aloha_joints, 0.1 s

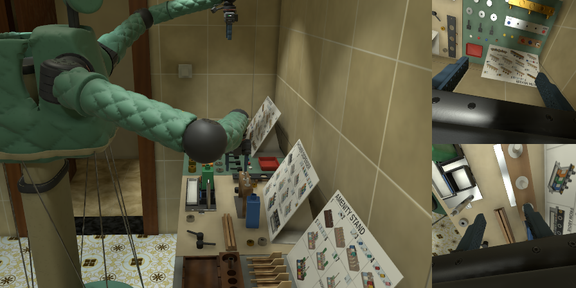R joints 79 36 -97 113 -104 78 -8, 666 -42 200, 1 5 -100, 100 -7 0, 63. L joints 148 72 -131 96 107 -104 20, 673 619 664, 0 0 -100, 0 100 0, 110. Torso joints 842. Base. Camera 516 -1447 835, 4 93 -35, 100 -4 1
[2.589, 1.249, -2.279, 1.671, 1.876, -1.810, 0.351, 1.00, 1.376, 0.629, -1.692, 1.967, -1.814, 1.363, -0.136, 0.57, 0.842, 0.000, 0.000, 0.000]

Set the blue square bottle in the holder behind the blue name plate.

[2.588, 1.248, -2.279, 1.670, 1.876, -1.810, 0.350, 1.00, 1.382, 0.701, -1.691, 1.931, -1.798, 1.367, -0.231, 0.59, 0.842, 0.000, 0.000, 0.000]
